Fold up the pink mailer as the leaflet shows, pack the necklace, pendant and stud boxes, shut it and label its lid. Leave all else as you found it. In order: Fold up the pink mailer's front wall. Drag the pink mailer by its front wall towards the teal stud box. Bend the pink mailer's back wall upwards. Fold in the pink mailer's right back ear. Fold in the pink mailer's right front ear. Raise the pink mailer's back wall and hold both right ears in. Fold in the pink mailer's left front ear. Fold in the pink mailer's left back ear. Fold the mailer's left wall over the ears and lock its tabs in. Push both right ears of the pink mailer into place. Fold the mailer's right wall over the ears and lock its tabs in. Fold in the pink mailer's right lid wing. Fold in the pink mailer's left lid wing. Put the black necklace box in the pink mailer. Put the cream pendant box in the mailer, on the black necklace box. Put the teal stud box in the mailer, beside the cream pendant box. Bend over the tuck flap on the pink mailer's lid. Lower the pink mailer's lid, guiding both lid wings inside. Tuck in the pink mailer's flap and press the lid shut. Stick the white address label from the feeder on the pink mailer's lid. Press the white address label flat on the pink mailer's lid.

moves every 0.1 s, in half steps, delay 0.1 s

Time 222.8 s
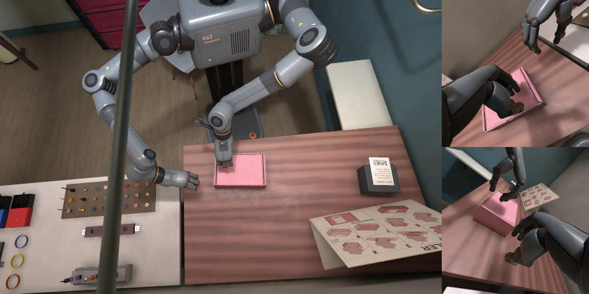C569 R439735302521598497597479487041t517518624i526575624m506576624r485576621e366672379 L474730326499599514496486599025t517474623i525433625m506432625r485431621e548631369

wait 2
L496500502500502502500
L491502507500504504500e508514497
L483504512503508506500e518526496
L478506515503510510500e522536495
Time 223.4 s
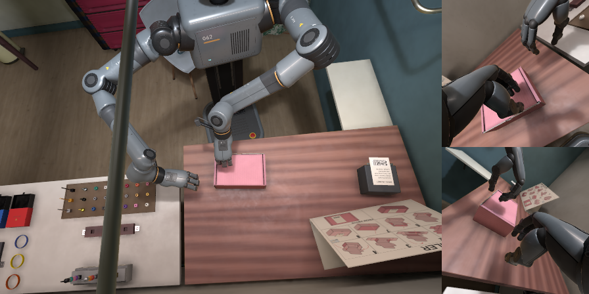C569 R439735302521598497597479487041t517518624i526575624m506576624r485576621e366672379 L473730327498599515498485599025t517474623i525433625m506432625r485431621e549632369

L474504515501512512500e524544495
L470500516500514514500e530554496
R500500500 L470498516500516518500e540562501
L471494512499516520500e541568505
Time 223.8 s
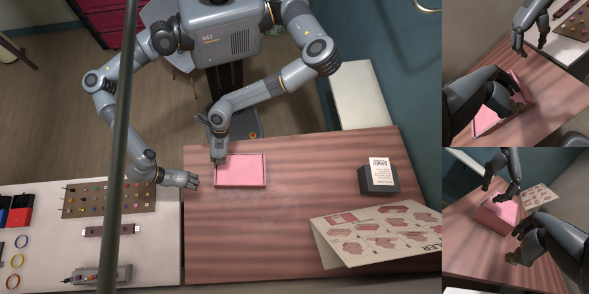C569 R439735301521598497597479487041t517518624i526575624m506576624r485576621e366672379 L467730330491598516508484598025t517474623i525433625m506432625r485431621e554642368

L475490507497514521500e541576509
L484486500493512521500e544586517
L495482493489510522500e548592526
L508480485487506522500e551592536
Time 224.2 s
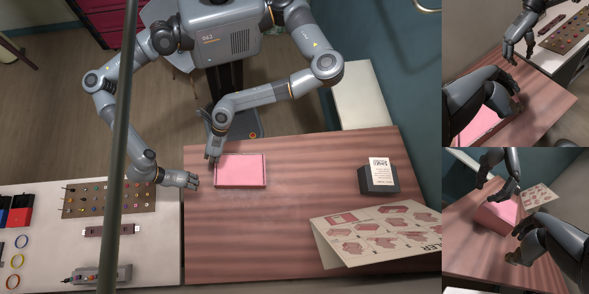C569 R439735301521598497597479487041t517518624i526575624m506576624r485576621e366672379 L461728331478596515521490597025t517474623i525433625m506432625r485431621e563658370

L522480479484502520500e548590544
L539484473482498516500e545588553
L554488467479494511500e542588563
L570494465479490507500e539584570
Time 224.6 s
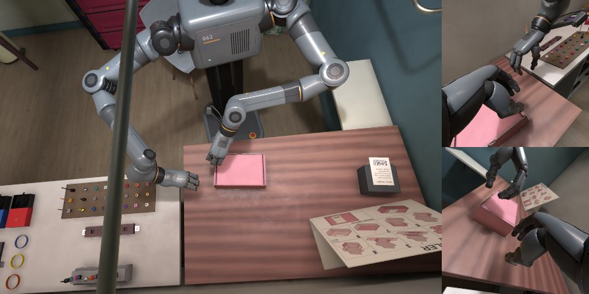C569 R439735301521598497597479487041t517518624i526575624m506576624r485576621e366672379 L466724326465594504523505597025t517474623i525433625m506432625r485431621e574678379

L585500467480488502500e536576576
L595506472480484499500e532568581
L604512477481482492500e529560583
L611518484482482488500e525552584
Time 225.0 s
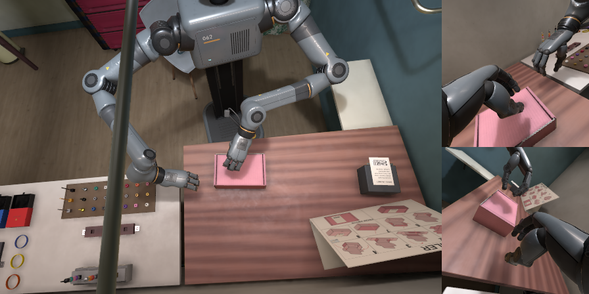C569 R439735301521598497597479487041t517518624i526575624m506576624r485576621e366672379 L484723318464592486514521597025t517474623i525433625m506432625r485431621e582694396

L610520492484482486500e521542584
L607520499486484484500e516534579
L601522505490484481500e513526573
L592520511492486481500e510518563
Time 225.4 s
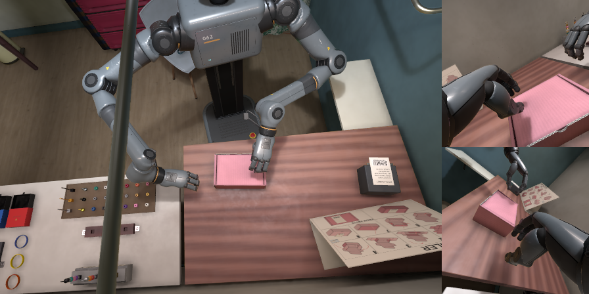C569 R439735302521598497597479487041t517518624i526575624m506576624r485576621e366672379 L512728316479593469504532595025t517474623i525433625m506432625r485431621e588705418

L582518512494488483500e507514558
L568516514496490484500e504512548
L556512511496490486500e502506536
L539508509499492488500e501504526
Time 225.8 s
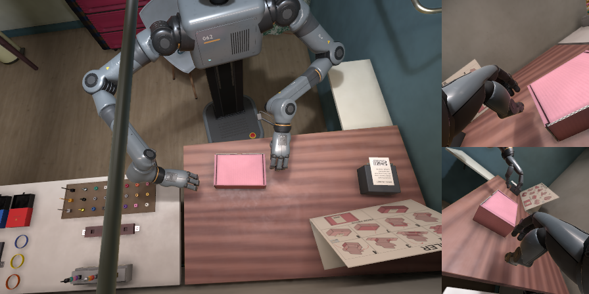C569 R439735302521598497597479487041t517518624i526575624m506576624r485576621e366672379 L530732318494593464500536593025t517474623i525433625m506432625r485431621e589707429

L525506507499496492500e500502516
Le501502508
hold
hold
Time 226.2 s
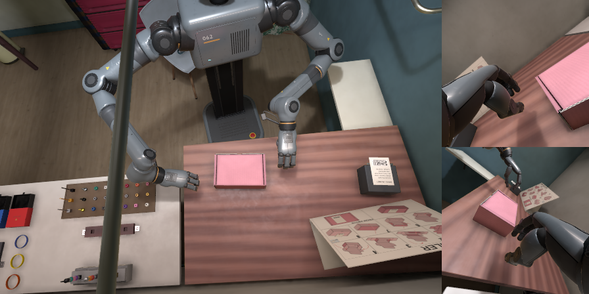C569 R439735302521598497597479487041t517518624i526575624m506576624r485576621e366672379 L534733320499593463499537593025t517474623i525433625m506432625r485431621e589708431

hold
hold
L544502511492500501500
L585504520486500500500
L602506524482500500500
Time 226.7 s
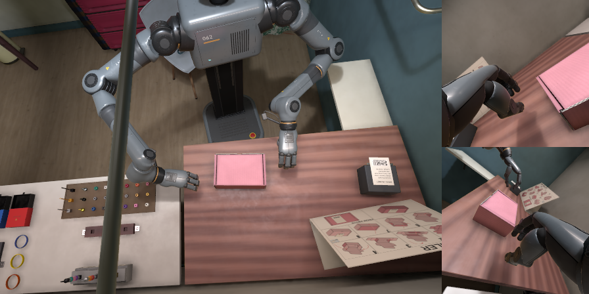C569 R439735301521598497597479487041t517518624i526575624m506576624r485576621e366672379 L538733320499592461499539592025t517474623i525433625m506432625r485431621e591707435

L601506522482502500500
L599508522482502500500
L597508520482500500500
L595508520482500498500
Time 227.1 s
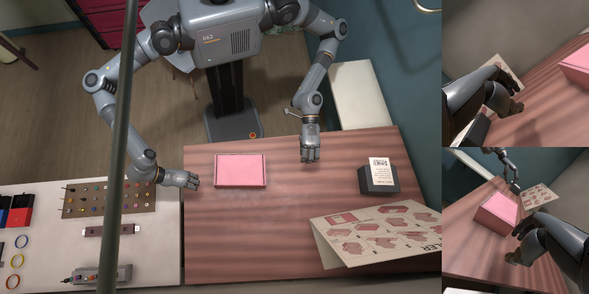C569 R439735301521598497597479487041t517518624i526575624m506576624r485576621e366672379 L562734325498585448500552585025t517474623i525433625m506432625r485431621e593702457

L597508520482500498500
L599508522482500500500
L599508522482500500500
L599508522482500500500
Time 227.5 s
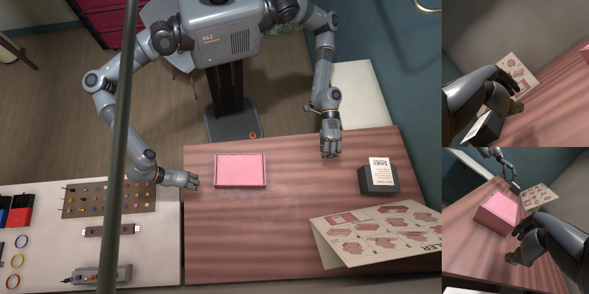C569 R439735302521598497597479487041t517518624i526575624m506576624r485576621e366672379 L581735329498578438501562578025t517474623i525433625m506432625r485431621e587705465

L597508520482500500500
L595508520482500500500
L595508520482500500500
L597508518482500500500e491518475
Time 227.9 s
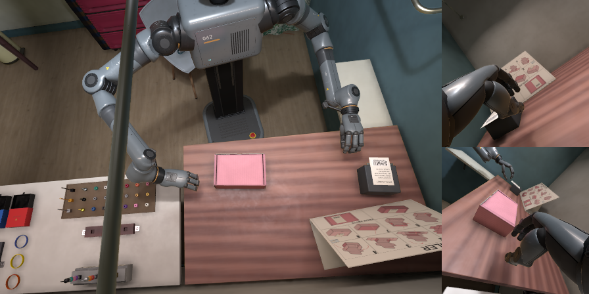C569 R439735302521598497597479487041t517518624i526575624m506576624r485576621e366672379 L603736334497569428501572569025t517474623i525433625m506432625r485431621e581710468

L597508518482500500500e498514468
L595508518482500500500e507508461
L591510515484500500500e514504454
L566518494490500499500
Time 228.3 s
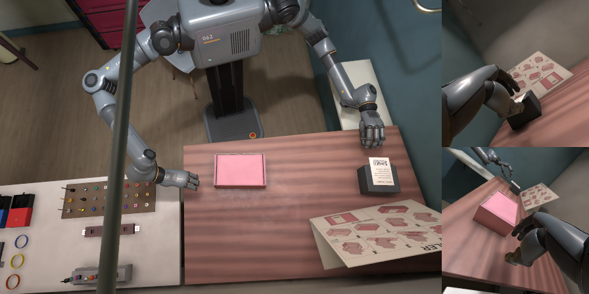C569 R439735301521598497597479487041t517518624i526575624m506576624r485576621e366672379 L627738338497557418502582557025t517474623i525433625m506432625r485431621e582713458

L537526475494500499500
L515520478
hold
L498500500
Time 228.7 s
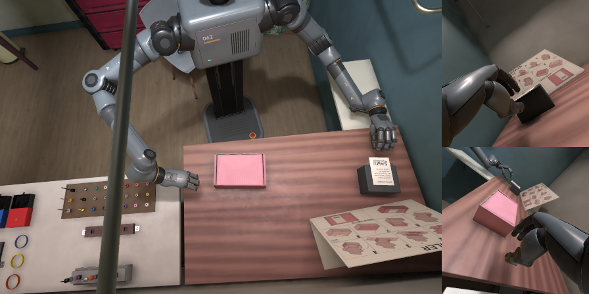C569 R439735301520598497597479487041t517518624i526575624m506576624r485576621e366672379 L635742335497553415502585553025t517474623i525433625m506432625r485431621e583714449

hold
hold
hold
L500502498
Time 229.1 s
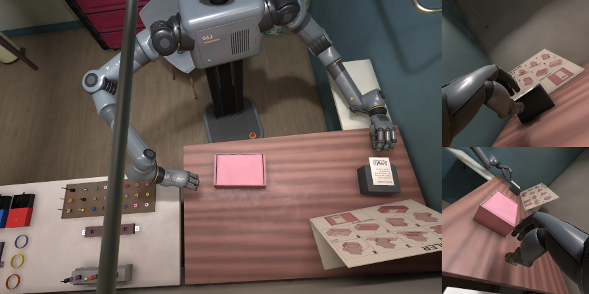C569 R439735302521598497597479487041t517518624i526575624m506576624r485576621e366672379 L635742335497553415502585553025t517474623i525433625m506432625r485431621e583714450

hold
hold
hold
Rt504502500i500504501m500501500
Rt529516498i502521499m500513503r500505501
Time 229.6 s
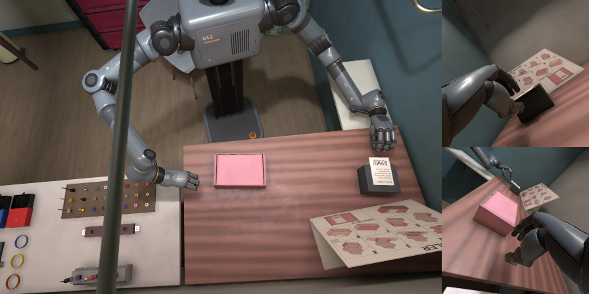C569 R439735302521598497597479487041t517518624i526575624m506576624r485576621e366672379 L635742335497553415502585553025t517474623i525433625m506432625r485431621e583714449

Rt549537486i504542492m500539501r498520501
Rt547556469i506557476m500558489r496541496
Rt519564457i505544474m500558476r495555481
Rt493551464i503522483m500537478
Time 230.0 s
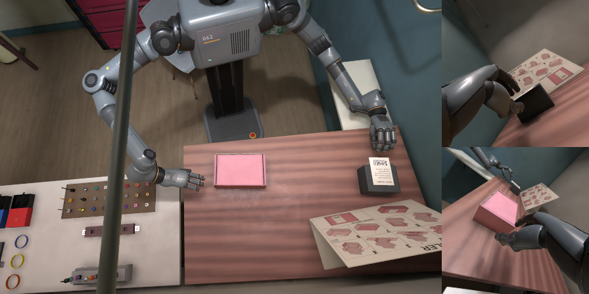C569 R439735301521598497597479487049t567551612i530618617m506614626r483598622e366672379 L635742335497553415502585553025t517474623i525433625m506432625r485431621e583714449

Rr498521486
Rt493508495i500500501m500503497
Rt496497505i499492508m500476516r501492506
Rt492489512i498486512m500421517r505451518
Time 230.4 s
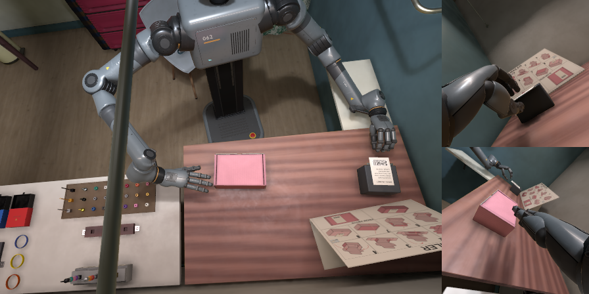C569 R439735301521598497597479487029t562600576i533640600m506651604r479638603e366672379 L635742335497553415502585553025t517474623i525433625m506432625r485431621e583714449

Rt483484515i497476517m500396478r508409495
Rt476483512i498484511m500422443r507415454
Rt483488507i499489506r503451443
Rt490494501i499492504m500496475
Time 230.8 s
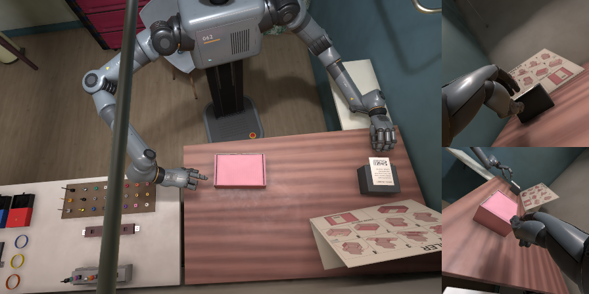C569 R439735301521598497597479487000t546585592i530618617m506544591r487548600e366672379 L635742335497553415502585553025t517474623i525433625m506432625r485431621e583714449

Rt497496501m500500493
Rt498498501r500501494
Rt499499501 L500500484
Ri500499500r500501497 L497498458
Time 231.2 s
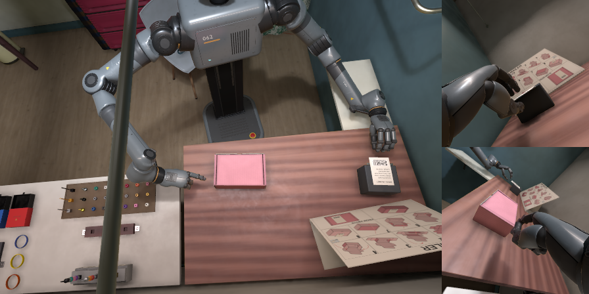C569 R439735301521598497597479487000t536578594i530611621m506540565r487537562e366672379 L635742335497553415502585553025t517474623i525433625m506432625r485431621e583714449

L495496442
L497496444
L498498452
L497498460
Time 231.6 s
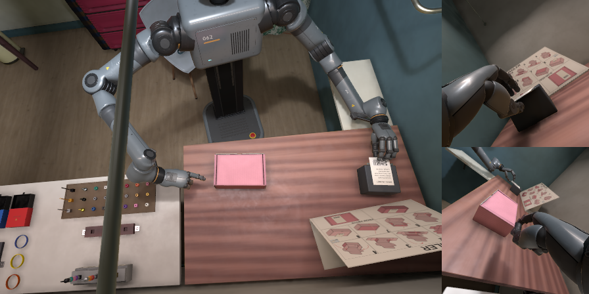C569 R439735301521598497597479487000t535578595i529610621m506540565r487538559e366672379 L634742324497553415502585553025t517474623i525433625m506432625r485431621e584714440

L499498474
L500498488
L500500498
hold
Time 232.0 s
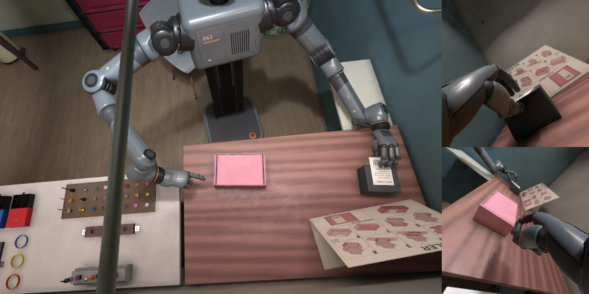C569 R439735301521598497597479487000t535578595i529610621m506540565r487538559e366672379 L634741318497553415502585553025t517474623i525433625m506432625r485431621e584713434

hold
hold
Lt500498500i500502500m500504499r500502500
Lt500496500i500505500m500506499r500504500
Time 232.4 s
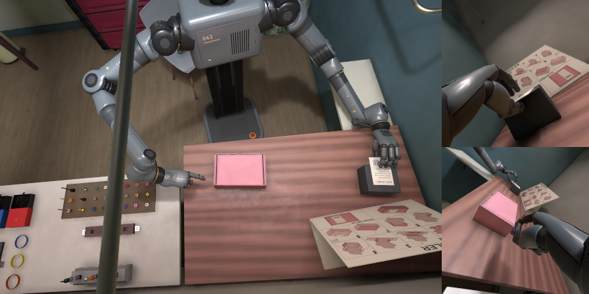C569 R439735301521598497597479487000t535578595i529610621m506540565r487538559e366672379 L634741318497553415502585553025t517474623i525433625m506432625r485432621e584713434

Lr500504500
Lt500496500i500505500m500504500r500504500
Lt500497500i500505500m500504500r500504500
Lt500502500i500505500m500504500r500504500
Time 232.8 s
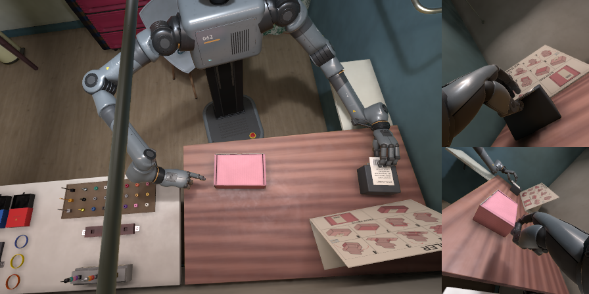C569 R439735301521598497597479487000t535578595i529610621m506540565r487538559e366672379 L634741318497553415502585553015t517470623i525438625m506439624r486436621e584713434

Li500505500m500504500r500504500
Li500505500m500504500r500504500
Li499505500m500504500r500504500
Li500505500m500504500r500504500
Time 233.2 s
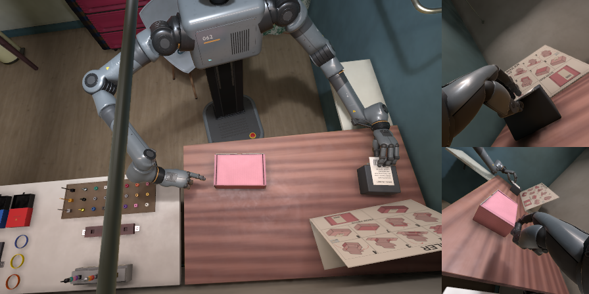C569 R439735301521598497597479487000t535578595i529610621m506540565r487538559e366672379 L634741318497553415502585553012t517472623i524444625m506444624r486441621e584713434

Lm500504500r500504500
Lt500496500i500502499m500500499r500505500
Lt500491498i500504498m500501499
Lt501487497i500506497m500501499r501506500
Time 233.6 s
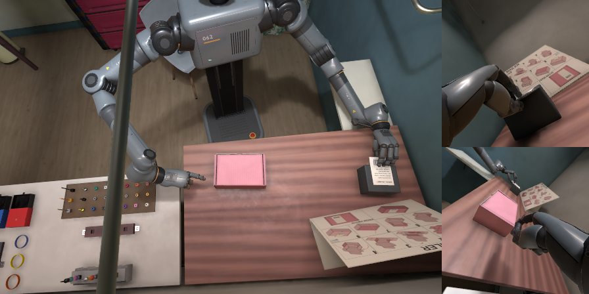C569 R439735301521598497597479487000t535578595i529610621m506540565r487538559e366672379 L634741318497553415502585553007t517471623i524448625m506447624r487447621e584713434

hold
Lt501491498
Lm500501500
hold
